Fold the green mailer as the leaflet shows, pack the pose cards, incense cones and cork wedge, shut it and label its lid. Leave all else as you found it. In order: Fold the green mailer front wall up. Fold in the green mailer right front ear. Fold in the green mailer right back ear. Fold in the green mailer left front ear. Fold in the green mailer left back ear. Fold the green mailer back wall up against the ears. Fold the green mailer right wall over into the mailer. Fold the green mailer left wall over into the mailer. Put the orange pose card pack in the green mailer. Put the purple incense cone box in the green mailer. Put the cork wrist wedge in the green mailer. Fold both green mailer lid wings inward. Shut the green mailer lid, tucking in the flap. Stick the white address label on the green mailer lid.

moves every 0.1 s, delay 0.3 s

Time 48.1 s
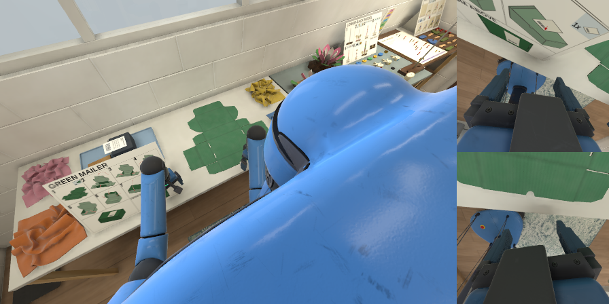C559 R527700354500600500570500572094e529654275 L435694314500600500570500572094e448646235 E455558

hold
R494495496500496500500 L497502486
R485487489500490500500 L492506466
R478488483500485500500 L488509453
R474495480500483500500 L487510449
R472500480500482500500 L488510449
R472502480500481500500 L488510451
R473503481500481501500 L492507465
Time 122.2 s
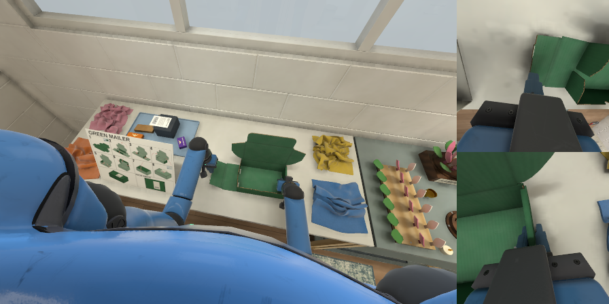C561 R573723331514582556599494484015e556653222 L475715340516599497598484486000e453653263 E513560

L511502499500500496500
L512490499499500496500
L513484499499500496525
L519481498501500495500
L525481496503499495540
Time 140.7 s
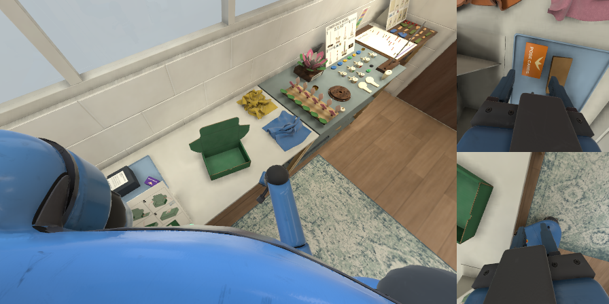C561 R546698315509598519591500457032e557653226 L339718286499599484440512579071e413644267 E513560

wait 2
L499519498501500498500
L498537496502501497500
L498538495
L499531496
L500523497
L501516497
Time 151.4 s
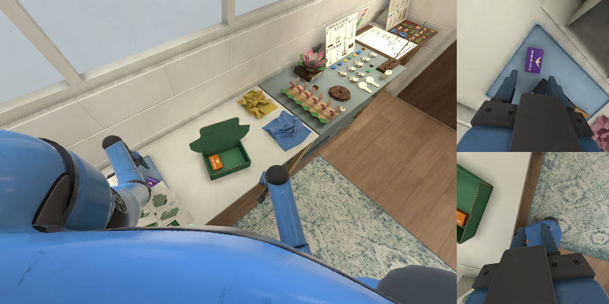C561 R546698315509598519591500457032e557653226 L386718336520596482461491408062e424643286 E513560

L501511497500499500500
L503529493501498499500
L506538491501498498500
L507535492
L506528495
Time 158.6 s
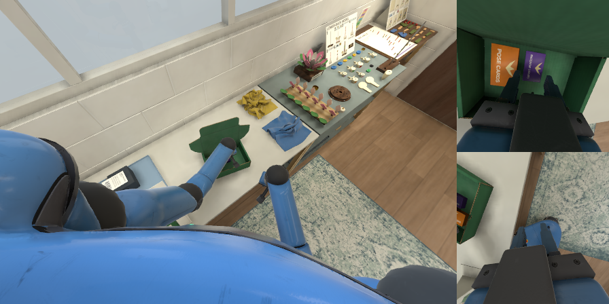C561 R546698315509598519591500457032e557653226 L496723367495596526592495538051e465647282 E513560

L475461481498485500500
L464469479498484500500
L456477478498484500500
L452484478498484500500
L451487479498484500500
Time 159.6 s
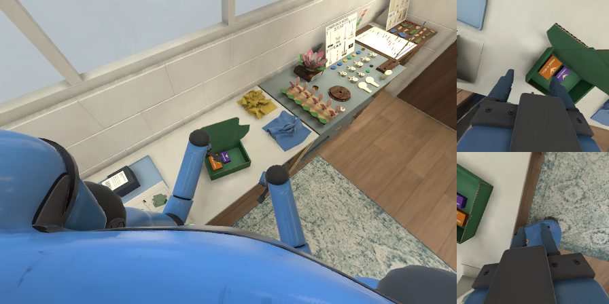C561 R546698315509598519591500457032e557653227 L459693346486598516559495580076e452653260 E513560

L445500498499484500500
L446501501499484500500
L446502503499484500500
L446502502499484499500
L445502500499484499500
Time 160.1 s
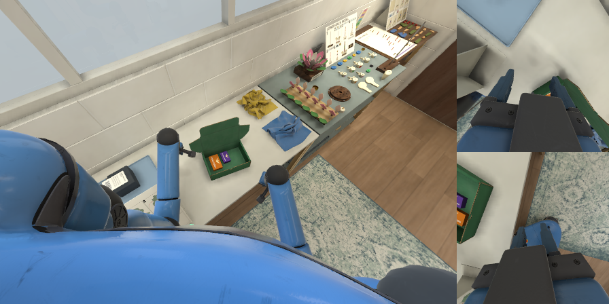C561 R546698315509598519591500457032e557653227 L429691343484598509533497594076e450653260 E513560

L445503496499484500500
L446503491499485500500
L448503487500485499500
L449503483500484499500
L450503479499484499500
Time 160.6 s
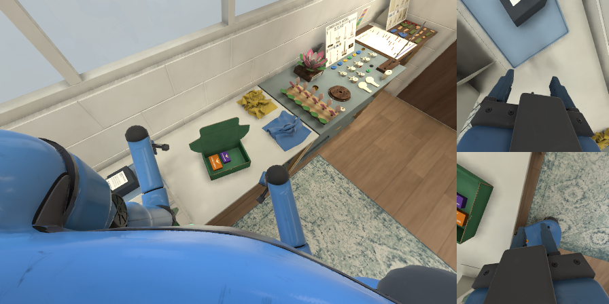C561 R546698315509598519591500457032e557653226 L397693340485599502501498600076e443652269 E513560

L451503476499484500500
L452504475500484500500
L452504474500485499500
L452504474500485499500
L453504474500484499500
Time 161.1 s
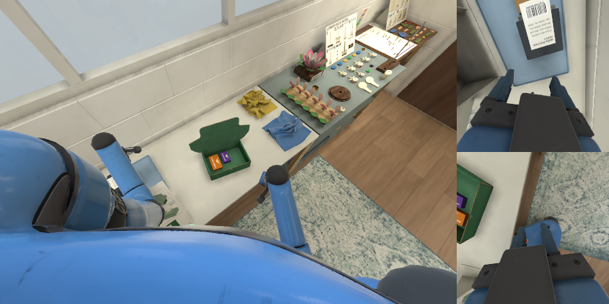C561 R546698315509598519591500457032e557653226 L373695328487599498473499596076e434650272 E513560

L453507474500484499500
L454511475500485499500
L458519478500485500500
L465530483500485500500
L477529489500488500500
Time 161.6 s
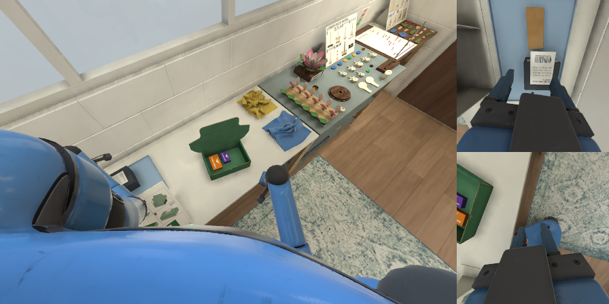C561 R546698315509598519591500457032e557653226 L347699314492600495447500585076e419645273 E513560

L490514495
hold
hold
hold
hold
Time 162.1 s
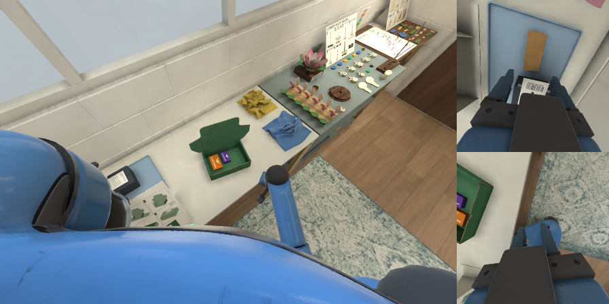C561 R546698315509598519591500457032e557653226 L337710308493600494433500575076e411641274 E513560

hold
L499500501
L499500502
hold
hold
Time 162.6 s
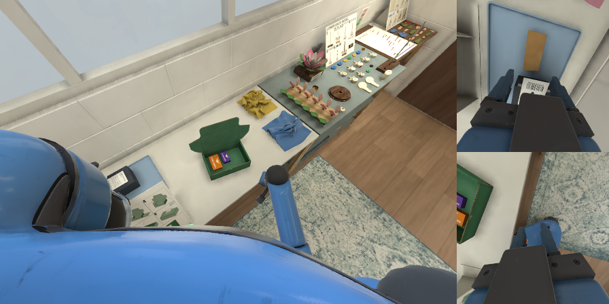C561 R546698315509598519591500457032e557653226 L337710309493600494433500575076e411641275 E513560

hold
R500502500 L500502499
R500509500e500509500 L500509499e500509500
R500516500e500517500 L500516500e500517500
R500518500e500520500 L500518500e500520500
R500514500e500516500 L500514500e500516500
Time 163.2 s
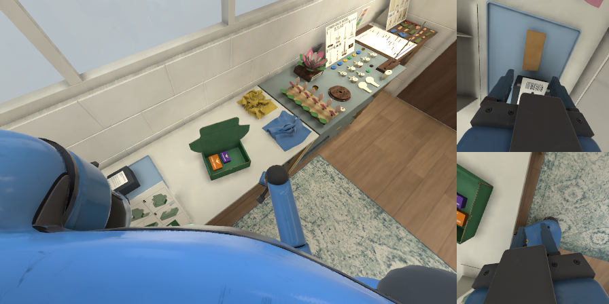C561 R546699315509598519591500457032e557654226 L336710309493600494433500575076e410642275 E513560

R500507500e500509500 L500507500e500509500
hold
hold
hold
hold
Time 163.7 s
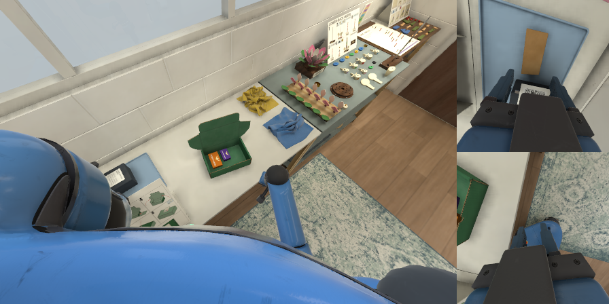C561 R546698315509598519591500457032e557653226 L337709309493600494433500575076e410641275 E513560

L500522499501499499500
L500543498502499498500
L499544497
L497536497
L498527498
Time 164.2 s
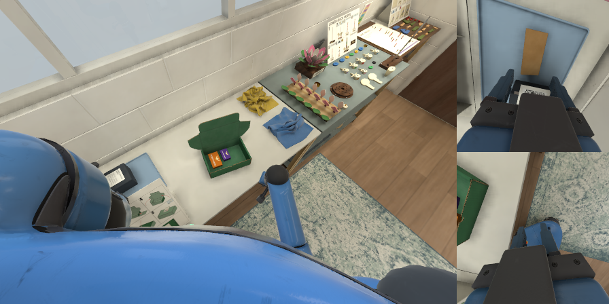C561 R546698315509598519591500457032e557653227 L336719308495600495433500574076e408639275 E513560

L499517499
L500507499
hold
hold
L500500500500500500468
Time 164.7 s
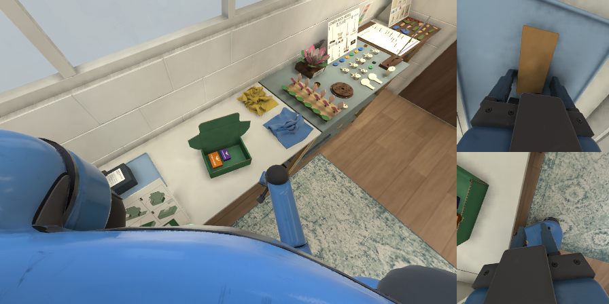C561 R546698315509598519591500457032e557653226 L336732308495600495433500574076e401633279 E513560

hold
L500500500
hold
hold
hold
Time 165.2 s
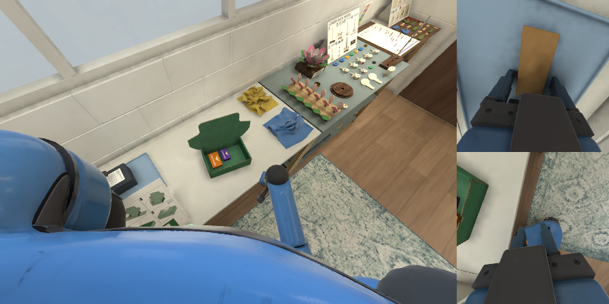C561 R546698315509598519591500457032e557653227 L336732308495600495433500574064e401633279 E513560

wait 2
L499492499
L497482498
L493475495
L490470492
L491463494
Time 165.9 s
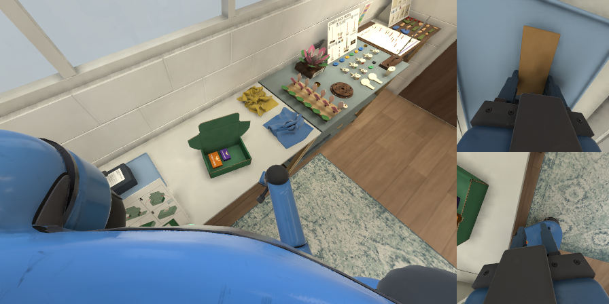C561 R546698315509598519591500457032e557653226 L336729307495600495433500574055e403636277 E513560

L494458497
L496453501499504500500
L498450504499509500500
L505452509500511499500
L513456514500512499500
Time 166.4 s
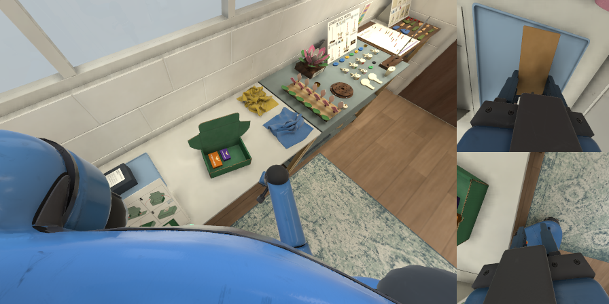C561 R546698315509598519590500457032e557653227 L331707305494600495435499576055e407639274 E513560

L523467522500513500500
L533479529500514500500
L539489532499514499500
L541494533500513499500
L541496533500513499500
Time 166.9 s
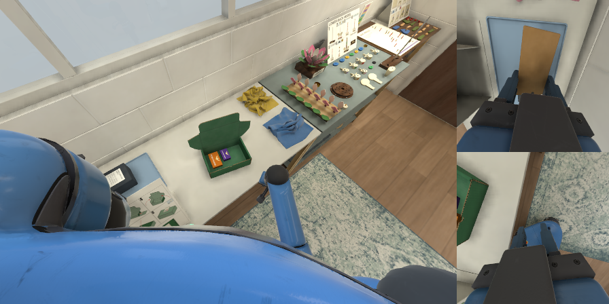C561 R546698315509598519590500457032e557653227 L338687313493600497452499588055e412641276 E513560

L540496533500513500500
L540497532500513500500
L541497532500513499500
L542497531500513499500
L543497529501513500500
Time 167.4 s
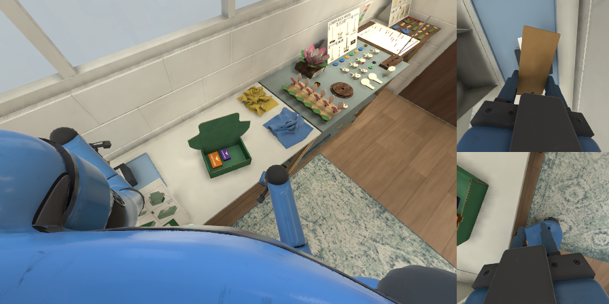C561 R546698315509598519590500457032e557653227 L363683333492600498478500598055e423644280 E513560

L545499523501512500500
L548502516500513499500
L549505507500513499500
L550506500500513500500
L550508493500513500500
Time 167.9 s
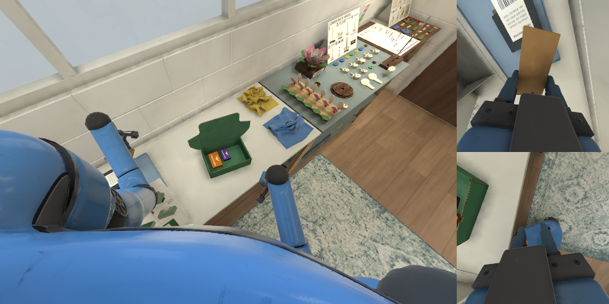C561 R546698315509598519590500457032e557653226 L388683347493600500503500600055e433646282 E513560

L549510489500513499500
L549510488500512499500
L549510488500512499500
L549511487500513499500
L549511487500513500500
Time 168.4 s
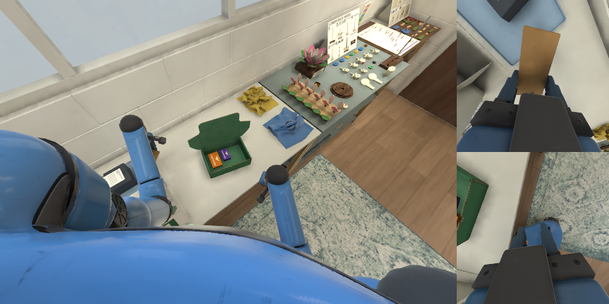C561 R546698315509598519590500457032e557653227 L413687345493600502526500597055e445651271 E513560

L549510488500513500500
L549509490500513499500
L550509493500513499500
L550508498500513499500
L550507504500513499500
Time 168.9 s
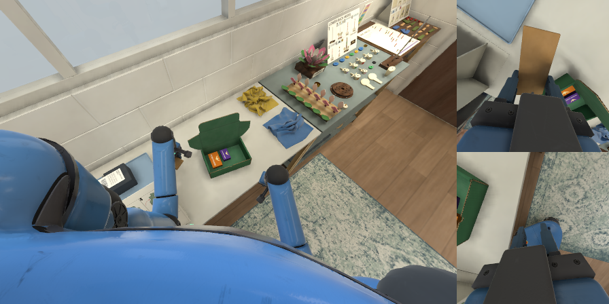C561 R546698315509598519590500457032e557653227 L440693339493600503549501587055e451653259 E513560

L551506510500513499500
L550504516500513499500
L548502520500513499500
L548501522500512499500
L548501523500512500500
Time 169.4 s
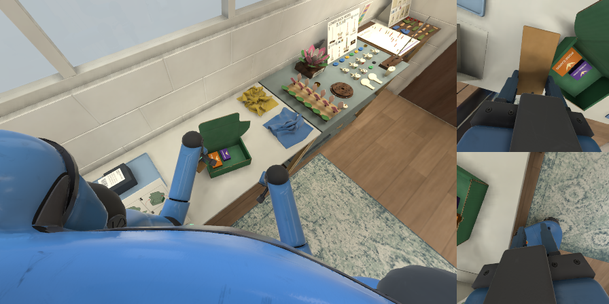C561 R546698315509598519590500457032e557653227 L469697341494600505569500572055e454653263 E513560

L547501523500513500500
L547502522500513499500
L547505523501513499500
L544511523501513499500
L534523521500508499500
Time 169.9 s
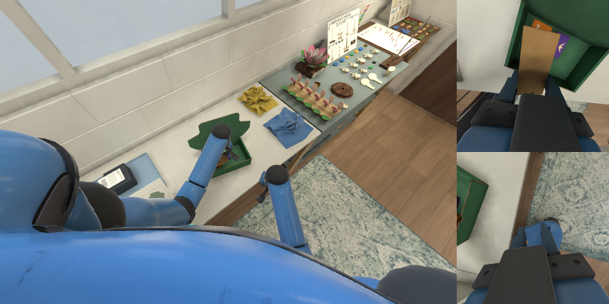C561 R546698315509598519590500457032e557653226 L495698353495600505585501553055e464648280 E513560

L523535518500504499500
L511544514
L500547510
L496544507
L498537505
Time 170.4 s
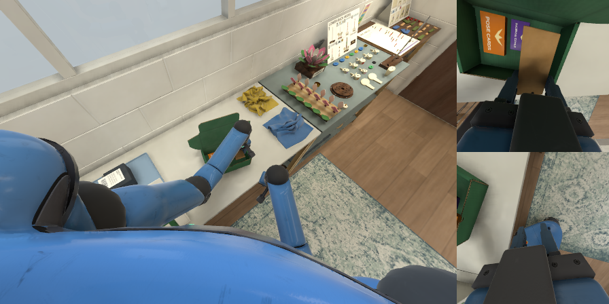C561 R546698315509598519590500457032e557653226 L513711364497600506592501538055e475640293 E513560

L499526503
L499515502
L499507501
hold
hold
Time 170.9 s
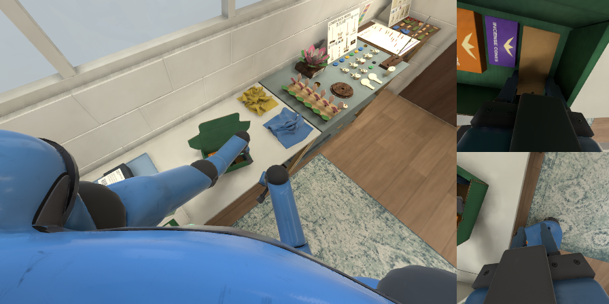C561 R546698315509598519591500457032e557653226 L513732366497600506592500538055e480632303 E513560

hold
hold
hold
L500500499
hold
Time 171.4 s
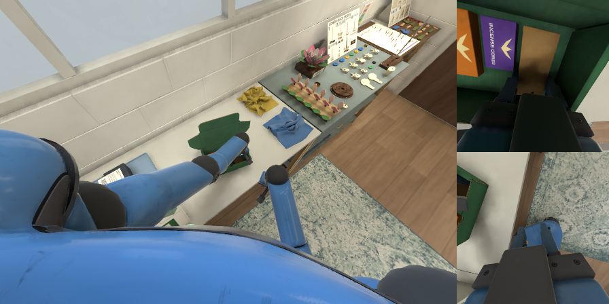C561 R546698315509598519591500457032e557653226 L513732367497600506592500538055e480632304 E513560

hold
L500500499500500500510
L500500499500500500507
hold
hold
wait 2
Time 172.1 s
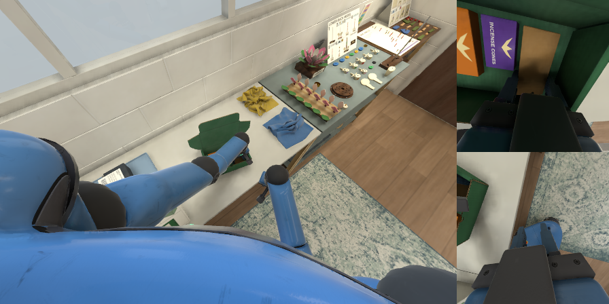C561 R546698315509598519591500457032e557653227 L513732366497600506592500538058e480632303 E513560

L500498500
L500486500
L501473499
R500500499500500500503 L501464497
L501455495
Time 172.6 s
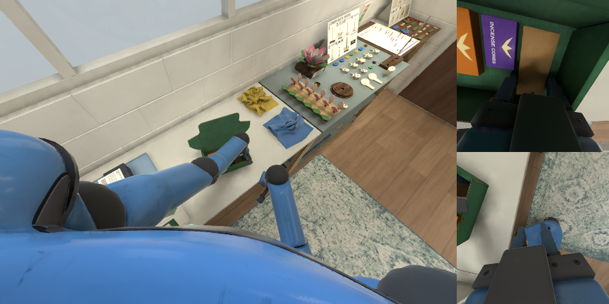C561 R546698315509598519591500457032e557653226 L513728366497600506592500538062e479634301 E513560

R503498502502495501500 L500452495501504501473
R510494509505482502500 L497458495504515502500
R516491514507473503500 L494466494506524502500
R517490515508470504500 L491473492507529502500
R517490515509469504500 L488479491508531501500
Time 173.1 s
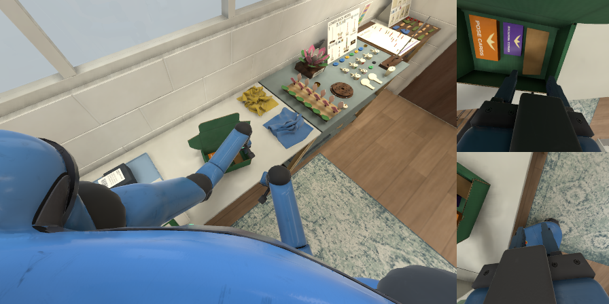C561 R548697317505597523595503469035e557653225 L513707364498599510596499529059e473642290 E513560

R517490515509469504500 L484483490509531500500
R516490514509469504500 L482485490509531499500
R516490514509469503500 L481488489509532499500
R516490513508470503500 L480490489508532497500
R517490512508470504500 L479491489507531496500
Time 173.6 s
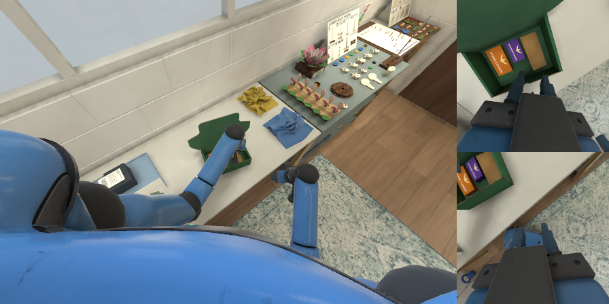C561 R559691326476591534593512534035e556653228 L505694358509596526594500466035e463650275 E513560

R517490512508469504500 L479491490507531495500
R517490512509469503500 L479492491507531494500
R517490511509469503500 L478493491506531494500
R517490510508469504500 L477493492505531493500
R516491510507473504500 L477493493504531493500
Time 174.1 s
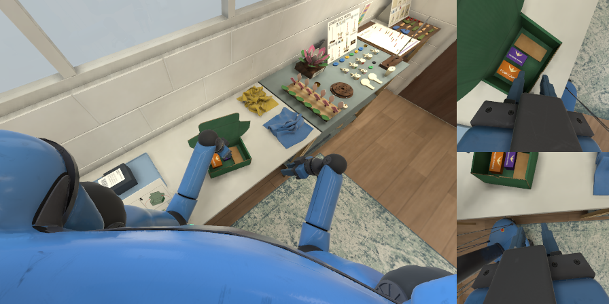C561 R568686333451583527557508582035e563652244 L493689352535590526558502418035e454653262 E513560

R512493508506480502500 L477494494503531493500
R507495504504487501500 L478495495502529493500
R503498501 L481496496501524493500
R501499500500499500500 L484496496500520495500
L486497496500518496500
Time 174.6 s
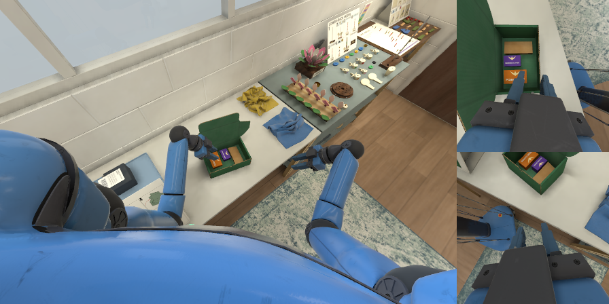C561 R574682337438578513521500598035e572647259 L481686349555583508509503400035e451652265 E513560

L489497497499515496500
L494498499499508498500
hold
hold
hold
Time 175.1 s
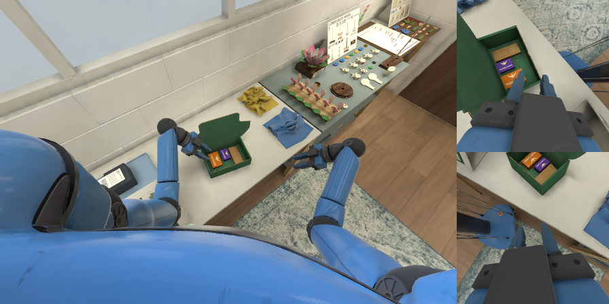C561 R574682337438578513520500598035e573646260 L475685347562578490480503402035e448651274 E513560

hold
hold
R500500499
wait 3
B502497505
B507490516
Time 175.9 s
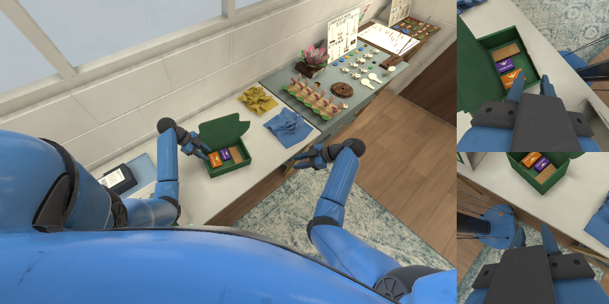C561 R574682337438578513520500598035e573646260 L475685347562578490480503402035e448651274 E513560

R501500500 B513482530
B518475542
B523469552
B527464561
B530460568
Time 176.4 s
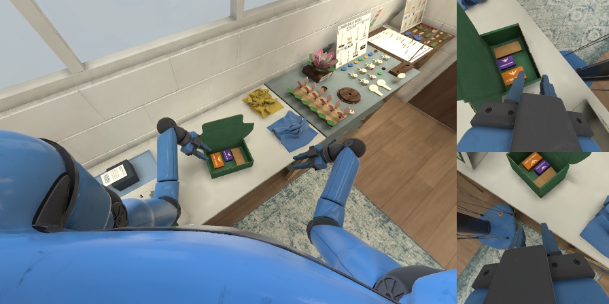C561 R575681337438578513520500598035e572647258 L475685347562578490480503402035e448651275 E513560

B531459571
B531459572
B531460571
B529462567
B526466559
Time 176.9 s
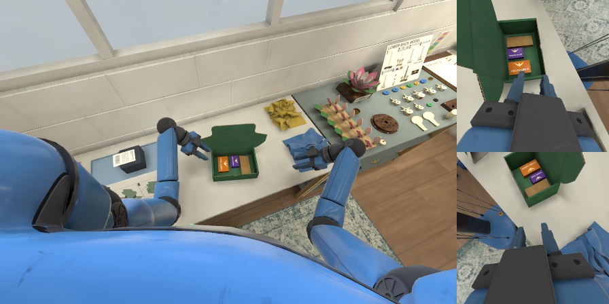C561 R574682337438577513520500598035e572646260 L475685347562578490480503402035e448651275 E513560

B521471549
B516477539
B510485526
B505493513
hold
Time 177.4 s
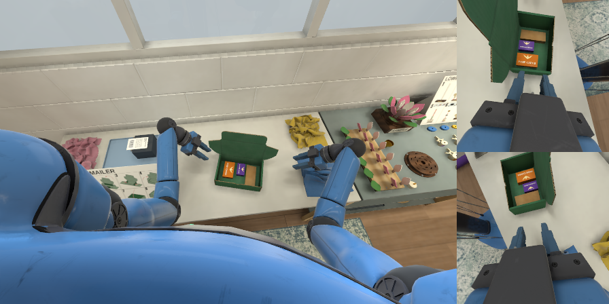C561 R574682336438577512520500598035e572646259 L474685347562578490480503402035e447651274 E513560

hold
L499500499
hold
hold
hold
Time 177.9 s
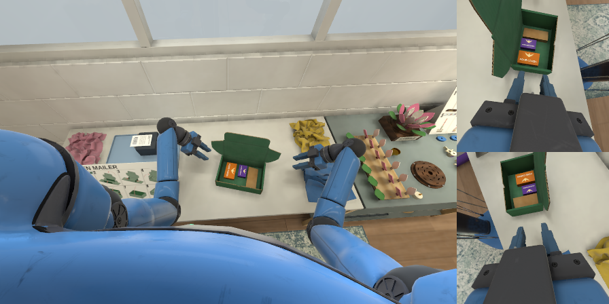C561 R575682337438578513520500598035e574646260 L475685347562578490480503402035e449651275 E513560

hold
hold
L495496517499499500500
R499499503 L490493535498499500500
R495499519 L489493542498499500500
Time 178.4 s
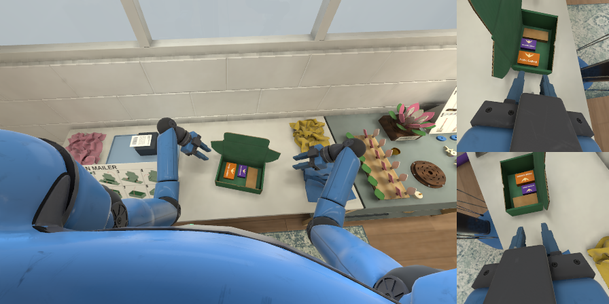C561 R575682337438578513520500598035e573646260 L475685348562578490480503402035e448651275 E513560

R488501534500501500500 L492496540498498500500
R481510532 L502507529
R477521521 L513519514
R476526511 L520524502
R478525504 L521525496
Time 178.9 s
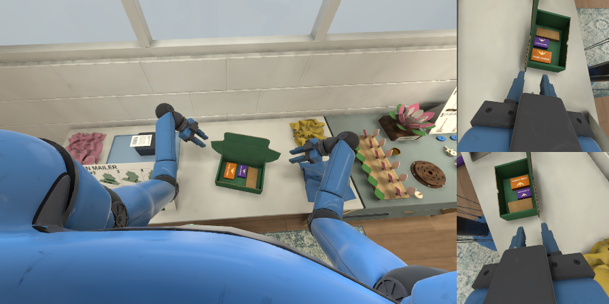C561 R568685348438578513521500598035e573643266 L472685366562577489483500402035e445643293 E513560

R483521502 L517521495
R488516502 L512515497
R494508502 L506508499
hold
L500500500
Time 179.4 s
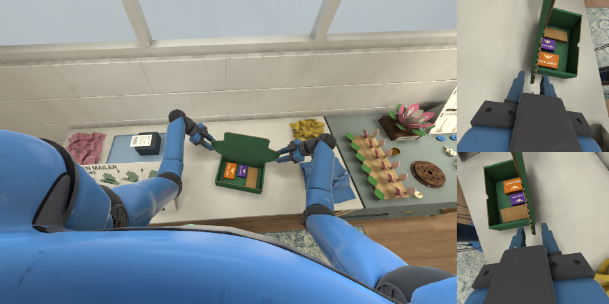C561 R559696352438577513521500598035e569643269 L481696367562578489483500402035e449644294 E513560

R500499499500500500465 L500499500500499500465
hold
hold
R500500500
hold
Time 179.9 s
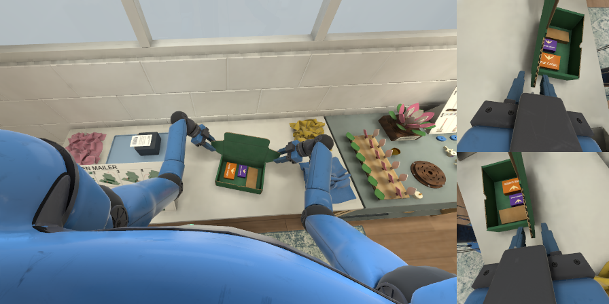C561 R558696352438578513521500598032e569644268 L481696366562578490483500401026e449644293 E513560

hold
hold
L500500500
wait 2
R499500497500507500500 L500500496501494500500
R497500493501513499500 L499501493501487500500
R496501491502516499500 L499501490501483500500
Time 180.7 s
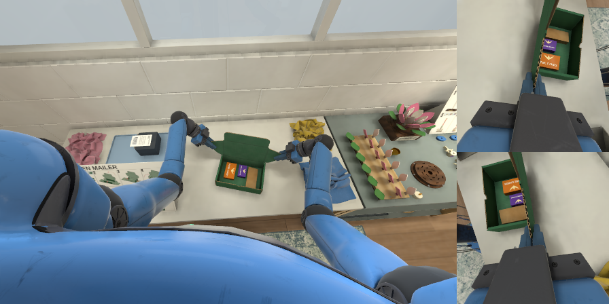C561 R558696351438578513521500598006e569644268 L481696366562578489483500401006e449644293 E513560

R496501491502518500500 L500501490502482499500
R495501492502518500500 L502501490502482499500
R494501493502518500500 L502501491502482499500
R494500493502518500500 L503501491502482499500
R493500493502518500500 L504501491502482499500
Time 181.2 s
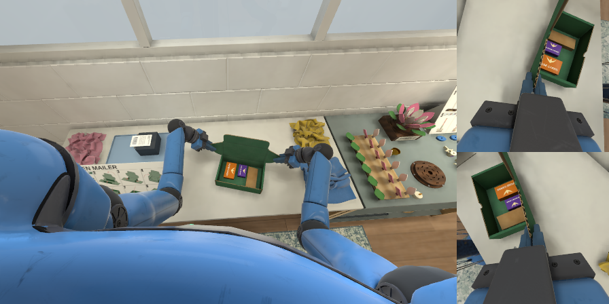C561 R557697348445577531546498589006e564650252 L481697363563577508510502401006e449650276 E513560

R493501494503518501500 L504501491502482499500
R492501494503518501500 L505501491502482498500
R492501494503518501500 L505502491502483498500
R492502494503517501500 L505502492502483498500
R493502495504517501500 L505502492502482497500
